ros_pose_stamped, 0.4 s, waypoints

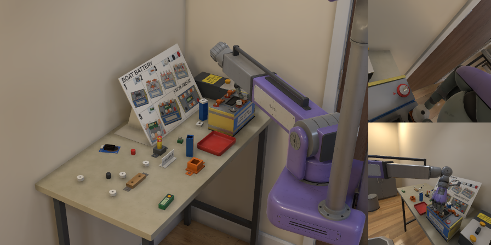R 476 -520 135, 1 0 -100, -90 -43 0, 0, tips 8 35 120, 16 63 122, 7 33 70, -8 29 64, -17 31 56. Base. Camera -219 1504 1245, 37 -78 -50, -90 -44 0
pose: {position: {x: 0.4758, y: -0.5204, z: 0.1350}, orientation: {x: -0.847, y: 0.532, z: -0.003, w: 0.000}}
gripper: {position: 0.0000}
thumb: {thumb_x: 0.0078, thumb_y: 0.0349, thumb_z: 0.1204}
index: {index_x: 0.0157, index_y: 0.0628, index_z: 0.1221}
middle: {middle_x: 0.0068, middle_y: 0.0326, middle_z: 0.0699}
ring: {ring_x: -0.0077, ring_y: 0.0289, ring_z: 0.0640}
little: {little_x: -0.0170, little_y: 0.0313, little_z: 0.0561}
base: {forward: 0.0000, left: 0.0000, turn_left: 0.000}

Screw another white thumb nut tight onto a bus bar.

pose: {position: {x: 0.4789, y: -0.5240, z: 0.1373}, orientation: {x: -0.739, y: 0.674, z: 0.000, w: 0.002}}
thumb: {thumb_x: 0.0089, thumb_y: 0.0342, thumb_z: 0.1211}
index: {index_x: 0.0156, index_y: 0.0621, index_z: 0.1222}
middle: {middle_x: 0.0068, middle_y: 0.0325, middle_z: 0.0697}
ring: {ring_x: -0.0077, ring_y: 0.0289, ring_z: 0.0649}
little: {little_x: -0.0162, little_y: 0.0307, little_z: 0.0576}
base: {forward: 0.0002, left: -0.0001, turn_left: 0.000}
